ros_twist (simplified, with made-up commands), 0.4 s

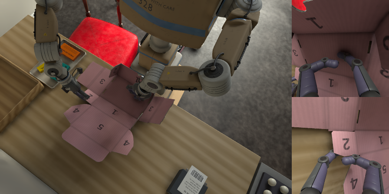R 485 -173 20, 1 38 -93, 5 92 38, 0, tips 0 0 146, 0 11 108. L 351 39 16, -1 -27 -96, 6 96 -27, 0, tips 0 -1 145, 0 -11 108. Base. Camera 698 216 945, -37 -13 -92, -48 88 6

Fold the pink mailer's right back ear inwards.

right_twist: {linear: {x: -0.011, y: -0.004, z: 0.009}, angular: {x: 0.00, y: 0.00, z: 0.00}}
right_gripper: {position: 0.000}
right_thumb: {thumb_x: 0.000, thumb_y: 0.000, thumb_z: 0.000}
right_index: {index_x: 0.000, index_y: 0.000, index_z: 0.000}
left_twist: {linear: {x: 0.000, y: 0.000, z: 0.000}, angular: {x: 0.00, y: 0.00, z: 0.00}}
left_gripper: {position: 0.011}
left_thumb: {thumb_x: 0.000, thumb_y: 0.000, thumb_z: 0.000}
left_index: {index_x: 0.000, index_y: 0.000, index_z: 0.000}
cmd_vel: {linear: {x: 0.000, y: 0.000}, angular: {z: 0.000}}
